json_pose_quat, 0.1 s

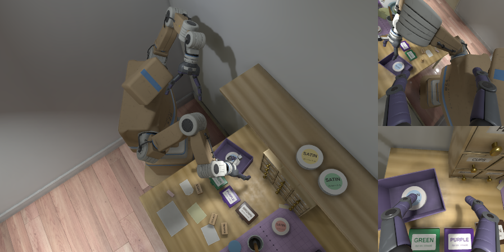R 474 -313 112, 46 27 -84, 55 -83 3, 101, tips 0 -59 146, 0 59 146. L 236 -86 464, -30 -64 -71, -94 6 34, 126, tips 0 75 146, 0 -74 147. Camera 446 -732 1518, -16 42 -89, 99 3 -16
{"right": {"position": [0.474, -0.313, 0.112], "rotation": [0.065, -0.918, -0.281, -0.273], "gripper": 0.101, "thumb": [0.000, -0.059, 0.146], "index": [0.000, 0.059, 0.146]}, "left": {"position": [0.236, -0.086, 0.464], "rotation": [0.364, 0.675, -0.630, 0.119], "gripper": 0.126, "thumb": [0.000, 0.075, 0.146], "index": [0.000, -0.074, 0.147]}}

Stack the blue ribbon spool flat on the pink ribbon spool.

{"right": {"position": [0.451, -0.273, 0.107], "rotation": [0.087, -0.899, -0.352, -0.245], "gripper": 0.100, "thumb": [0.000, -0.058, 0.146], "index": [0.000, 0.058, 0.146]}, "left": {"rotation": [0.364, 0.675, -0.630, 0.120]}}
